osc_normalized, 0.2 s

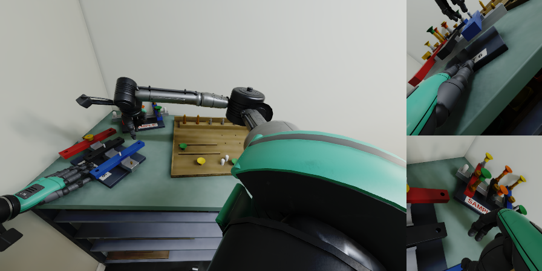R 564 -298 968, 1 1 -100, 83 -56 0, 36, tips 15 21 124, 24 72 125, 6 73 126, -10 40 66, -21 39 59. L 565 -54 830, 14 -30 -94, -32 89 -33, 29, tips 55 -104 74, 26 -143 97, 4 -153 103, -18 -145 98, -39 -120 88. Base. Head -55 31. Camera 110 -73 1304, 41 -70 -58, -81 -57 11

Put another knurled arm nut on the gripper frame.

[-0.200, -0.222, -0.012, -0.009, 0.000, -0.028, 0.25, 0.000, 0.000, 0.000, 0.000, 0.000, 0.000, 0.000, 0.000, 0.000, 0.000, 0.000, 0.000, 0.000, 0.000, 0.000, 0.000, 0.000, 0.000, 0.000, 0.000, 0.000, 0.43, 0.000, 0.000, 0.000, 0.000, 0.000, 0.000, 0.003, -0.006, -0.007, 0.000, 0.000, 0.000, 0.000, 0.000, 0.000, 0.000, 0.000, 0.000, 0.000, 0.000]
